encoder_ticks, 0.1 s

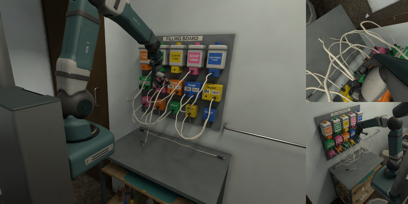R joints 4 7 110 38 -94, 554 -73 414, 34 -63 -70, 27 78 -57, 0, tips 18 36 106, 19 51 108, 7 45 64. Torso joints 803. Base. Camera -251 -489 591, 82 50 -28, 53 -85 3
2098,2123,3304,2476,976,0,18,36,106,19,51,108,7,45,64,803,0,0,2048

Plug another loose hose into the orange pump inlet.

2067,2248,3170,2544,966,0,19,52,97,22,36,97,7,45,63,803,0,0,2048
